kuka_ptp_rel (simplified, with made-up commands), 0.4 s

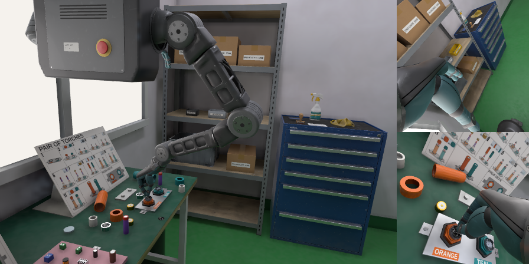R joints 10 43 -81 107 16 -33 -3, 187 -57 55, 4 -7 -100, 20 98 -6, 0, tips 15 43 124, 17 52 125, 6 45 63, -10 43 56. L joints 62 -5 -6 74 19 -101 -18, 680 99 589, 0 1 -100, -82 58 0, 96, tips 15 12 123, 21 -106 124, 4 -106 125, -13 -107 122. Torso joints 556. Base. Camera -742 -505 563, 94 24 -22, 26 -97 4

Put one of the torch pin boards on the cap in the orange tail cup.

R: PTP_REL {A1 0.53, A2 1.51, A3 -0.76, A4 -1.07, A5 2.60, A6 6.30, A7 -1.30}
